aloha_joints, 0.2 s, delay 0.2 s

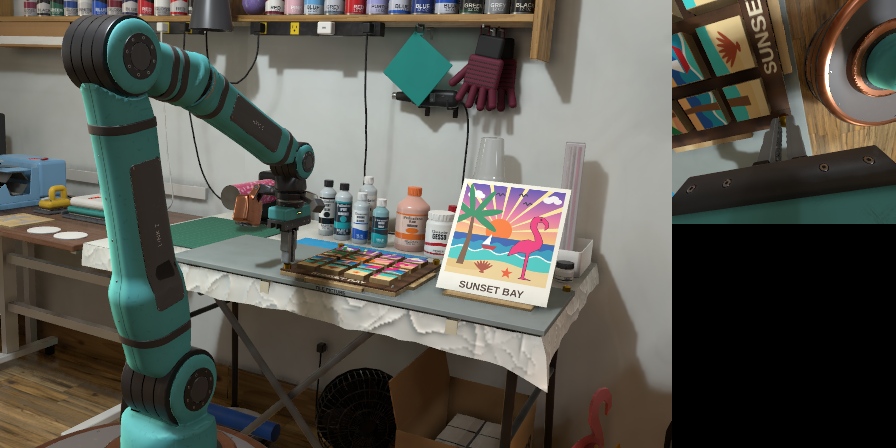R joints -23 -17 132 0 65 -91, 414 153 59, 0 0 -100, -91 -42 0, 8. Camera -438 -1140 440, 59 78 -19, 80 -60 5
[-0.407, -0.299, 2.312, 0.001, 1.127, -1.597, 0.07]

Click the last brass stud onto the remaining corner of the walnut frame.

[-0.319, -0.333, 2.297, -0.067, 1.198, -1.264, 0.27]
